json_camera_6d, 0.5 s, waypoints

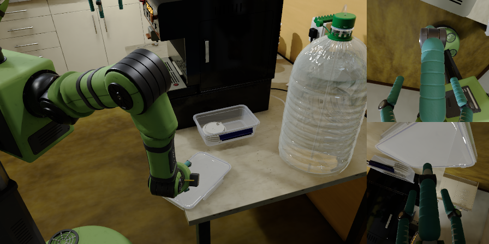R -3 157 940, 16 9 98, -56 83 2, 56. L -267 -376 1081, 6 81 58, 87 24 -42, 102. Camera 754, -6 -81 -58
{"right": {"position": [-0.003, 0.157, 0.940], "rotation": [0.813, 0.553, -0.183, -0.559, 0.829, 0.021], "gripper": 0.056}, "left": {"position": [-0.267, -0.376, 1.081], "rotation": [0.481, -0.530, 0.698, 0.874, 0.235, -0.424], "gripper": 0.102}}

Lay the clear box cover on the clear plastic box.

{"right": {"position": [-0.038, 0.183, 0.916], "rotation": [0.568, 0.821, 0.065, -0.716, 0.453, 0.532], "gripper": 0.056}, "left": {"position": [-0.266, -0.376, 1.081], "rotation": [0.481, -0.531, 0.697, 0.875, 0.236, -0.424], "gripper": 0.102}}
